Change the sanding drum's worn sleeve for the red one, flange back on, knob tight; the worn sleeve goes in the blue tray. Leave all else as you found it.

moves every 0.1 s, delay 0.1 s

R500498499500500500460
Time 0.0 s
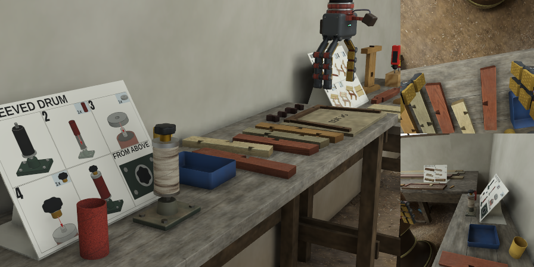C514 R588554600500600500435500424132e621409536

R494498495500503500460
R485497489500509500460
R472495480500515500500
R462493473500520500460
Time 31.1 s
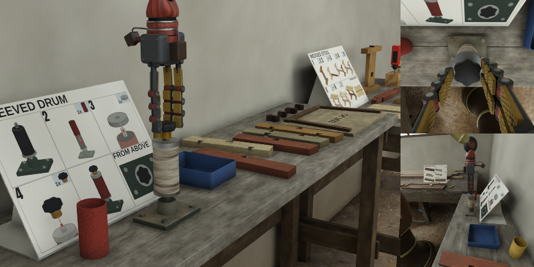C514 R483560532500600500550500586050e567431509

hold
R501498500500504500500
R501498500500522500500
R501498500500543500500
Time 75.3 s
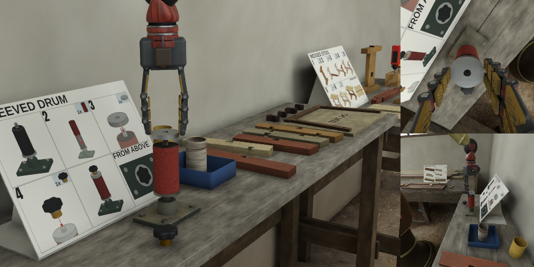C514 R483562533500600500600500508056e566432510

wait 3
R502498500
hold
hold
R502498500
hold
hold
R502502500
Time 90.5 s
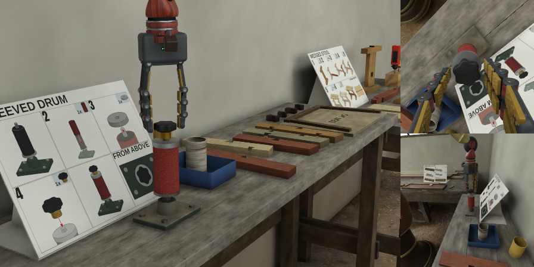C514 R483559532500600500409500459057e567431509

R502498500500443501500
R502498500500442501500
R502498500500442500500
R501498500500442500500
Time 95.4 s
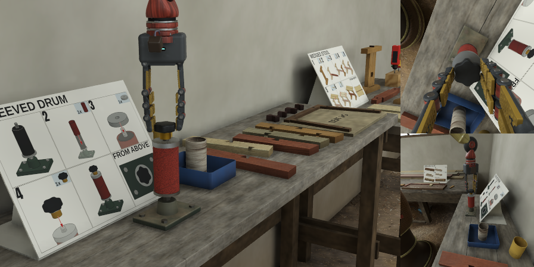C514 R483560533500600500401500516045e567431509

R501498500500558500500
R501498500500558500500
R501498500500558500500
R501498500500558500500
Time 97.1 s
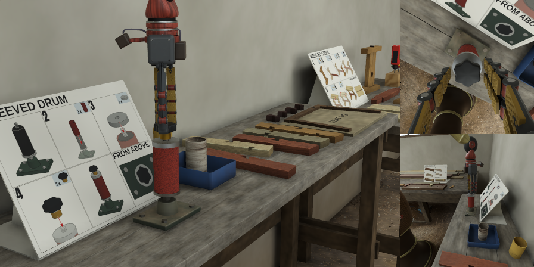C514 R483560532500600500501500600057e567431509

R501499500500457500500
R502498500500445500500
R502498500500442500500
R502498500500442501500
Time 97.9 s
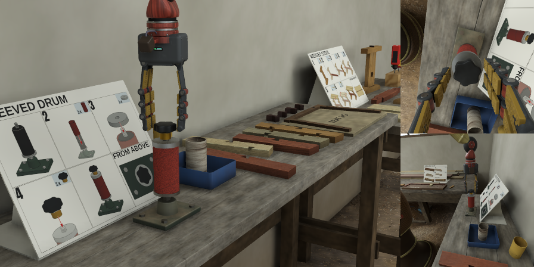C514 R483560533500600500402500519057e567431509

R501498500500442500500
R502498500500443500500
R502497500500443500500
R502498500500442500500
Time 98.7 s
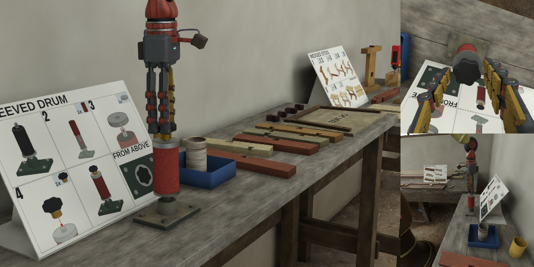C514 R483560533500600500486500401057e567431509

R502498500500442500500
R502498500500442500500
R501498500500442500500
R502498500500443501500
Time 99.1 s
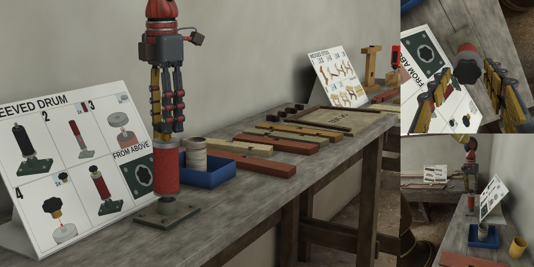C514 R483560532500600500561500421057e567431509

R502498500500443501500
R502498500500442501500
R501498500500442500500
R501498500500442500500
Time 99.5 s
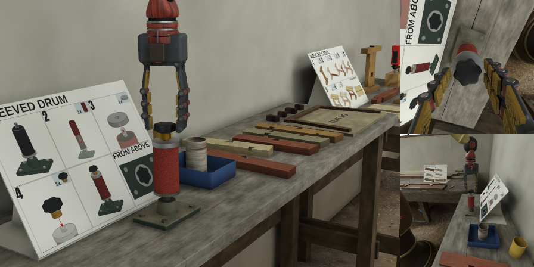C514 R483560532500600500599500490057e567431509

R501498500500446500500
R502498500500465501500
R502498500500486501500
hold
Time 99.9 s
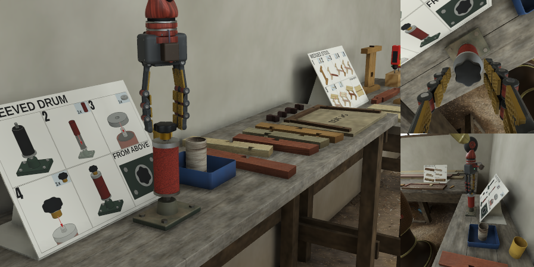C514 R483560532500600500587500549057e567431509

R502498500500500500475
hold
hold
R501498500
hold
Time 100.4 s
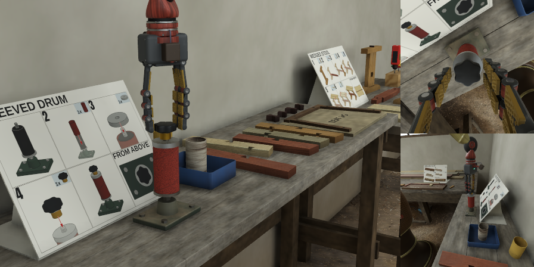C514 R483560532500600500587500549052e567431509

hold
hold
hold
R501498500500504500500
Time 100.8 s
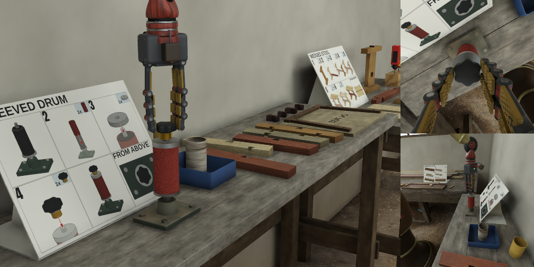C514 R483560532500600500587500549045e567431509

R501498500500522500500
R501498500500543500500
R501498500500555500500
R501498500500558500500
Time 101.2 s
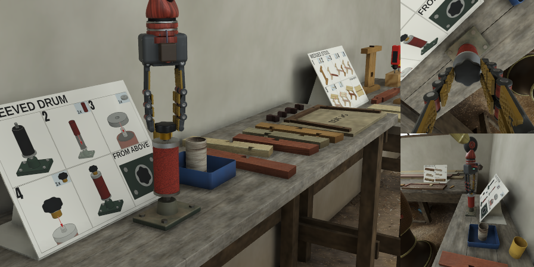C514 R483560532500600500597500522045e567431509

R501498500500558500500
R501498500500558500500
R501498500500557500500
R501498500500557500500
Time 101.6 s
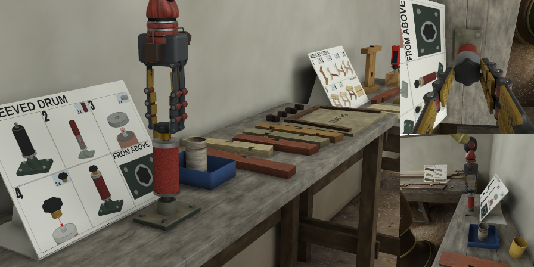C514 R483560533500600500584500445045e567431509

R501498500500558500500
R501498500500558500500
R501498500499558500500
R501498500499558500500
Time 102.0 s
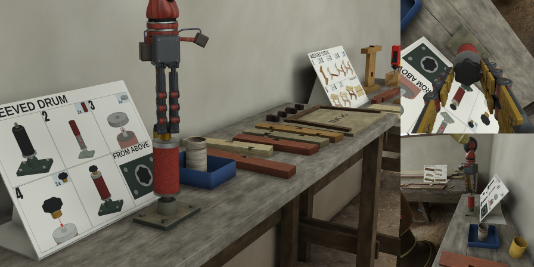C514 R483560533500600500519500402045e567431509

R501498500499558500500
R501498500499558500500
R501498500500558500500
R501498500500558500500
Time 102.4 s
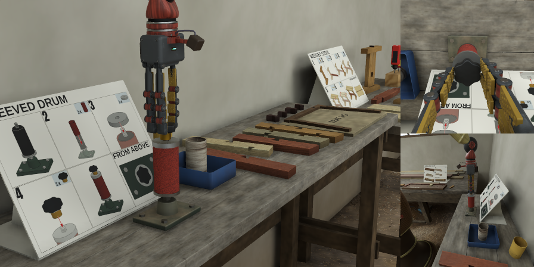C514 R483560533500600500442500419045e567431509

R501498500500558501500
R501498500500558501500
R501498500500558500500
R501498500500557500500
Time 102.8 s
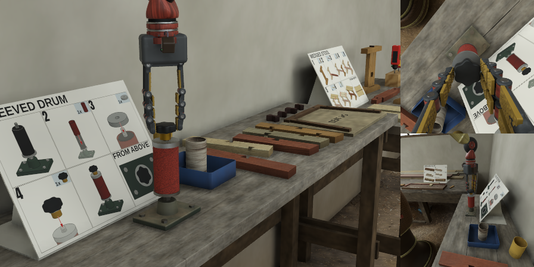C514 R483560533500600500401500486045e567431509

R501498500500557501500
R501498500500558500500
R500498500500558500500
R501498500500558500500
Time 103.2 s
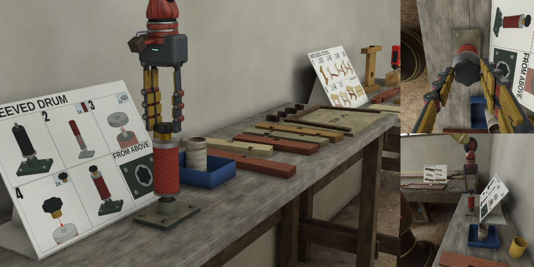C514 R483560533500600500421500561045e567432509

R501498500500558500500
R501498500500554500500
R501498500500535500500
R501498500500515500500
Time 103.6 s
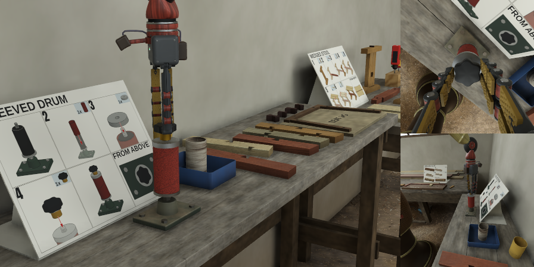C514 R483560532500600500488500599045e567432509

hold
hold
R501498500500499500512
hold
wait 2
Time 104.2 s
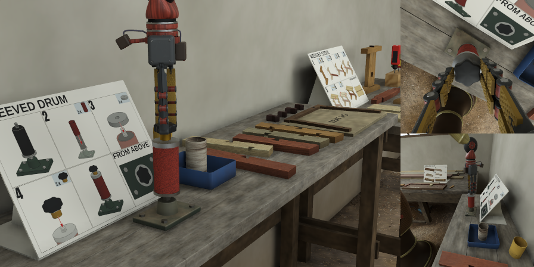C514 R483560532500600500501500600045e567432509

hold
hold
hold
hold
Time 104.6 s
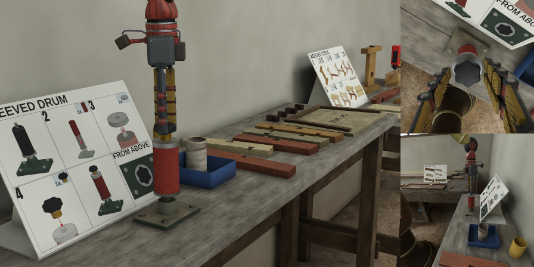C514 R483560532500600500500500600057e567432509

R502498500500497501500
R502498500500478501500
R502498500500457500500
R502498500500445500500
R501499500500442500500
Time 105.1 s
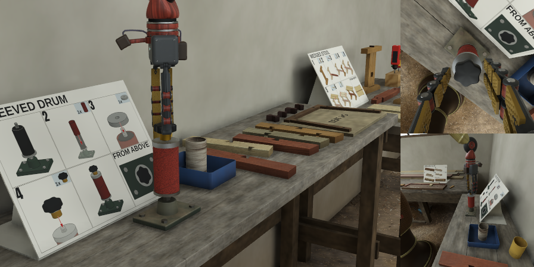C514 R483560532500600500472500596057e567431509

R501498501500442500500
R502498500500442500500
R502498500500442500500
R502498500500442501500
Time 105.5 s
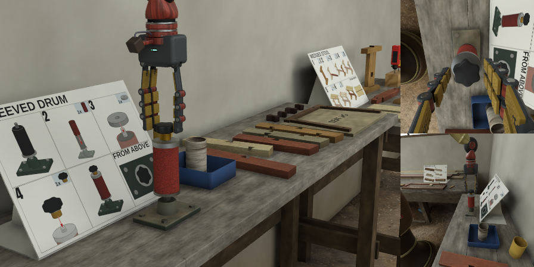C514 R483560533500600500411500546057e567432509

R501498500500443501500
R501498500500443500500
R502498500500442500500
R502498500500442500500
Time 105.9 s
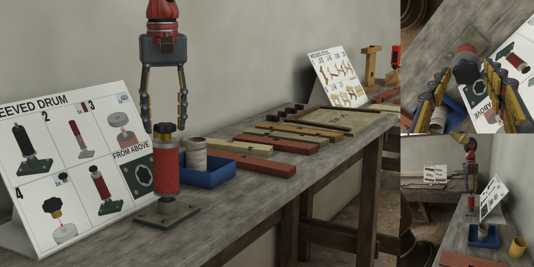C514 R483560532500600500405500469057e567431509

R502498501500442500500
R502498500500443500500
R501498500500443500500
R501498500500442501500
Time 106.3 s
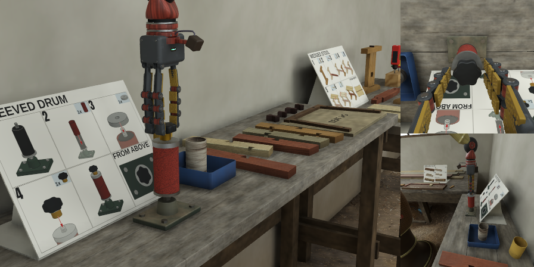C514 R483560533500600500457500410057e567432509

R501498500500442501500
R502498500500442501500
R502498500500443500500
R502498500500443500500
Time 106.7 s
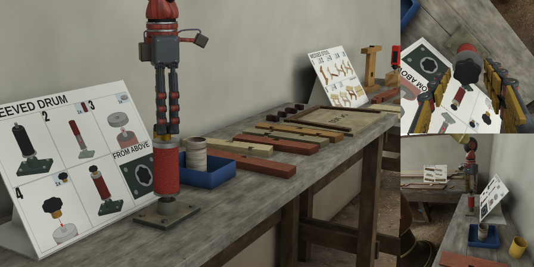C514 R483560532500600500536500407057e567431509

R501498500500442500500
R501498500500442501500
R501498500500442501500
R502498500500443501500
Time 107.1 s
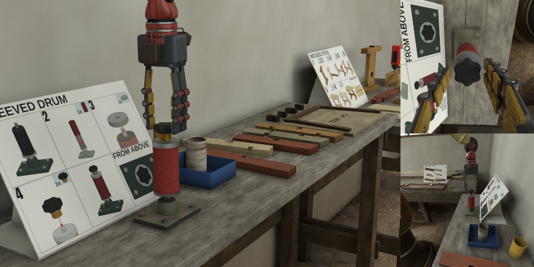C514 R483560532500600500592500461057e567432509

R502498500501443501500
R502498500501446500500
R502498500500464500500
hold
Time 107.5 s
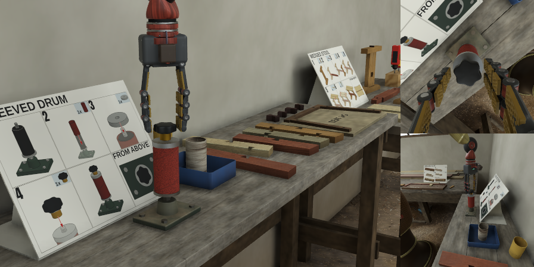C514 R483560533500600500593500538057e567431509

hold
R501498500500500500475
hold
hold
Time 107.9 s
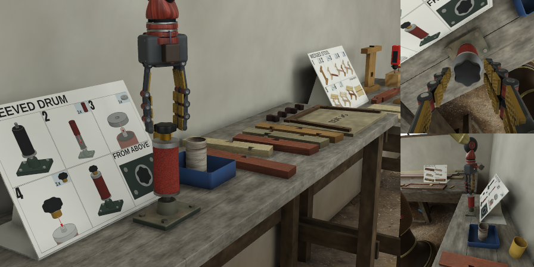C514 R483560533500600500587500550057e567432509

Re494500501
hold
hold
hold
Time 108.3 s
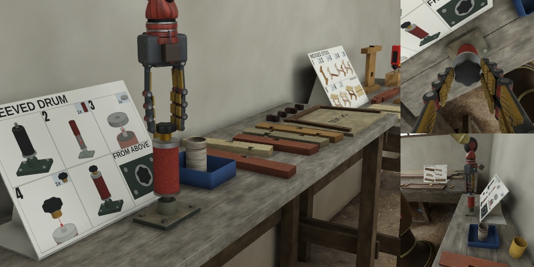C514 R483560533500600500587500550046e567431509

hold
R502498500500504500500
R502498500500523500500
R502498500500543500500
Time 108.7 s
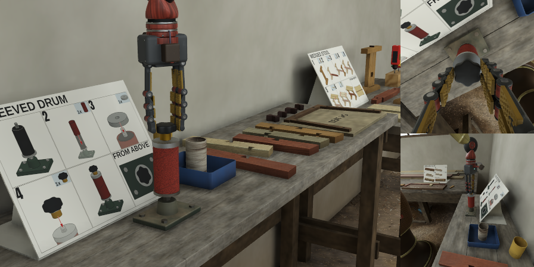C514 R483560533500600500588500548045e567431509

R501498500500555500500
R501498500500557500500
R501498500500558500500
R501498500500558500500
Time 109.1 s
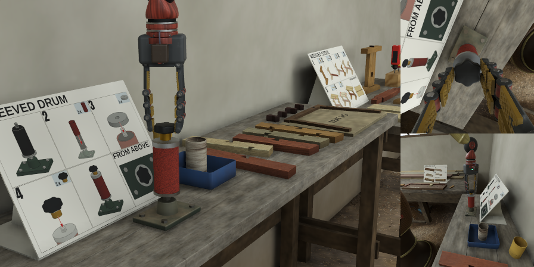C514 R483560533500600500599500483045e567431509

R501498500500558500500
R501498500500558500500
R501498499500558500500
R501498499500558500500
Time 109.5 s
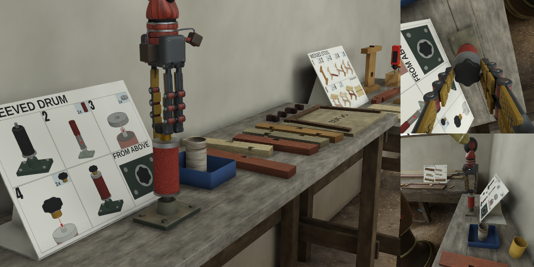C514 R483560533500600500556500417045e567431509

R501498500500557500500
R501498500500557500500
R501498500500558500500
R501498500500558500500
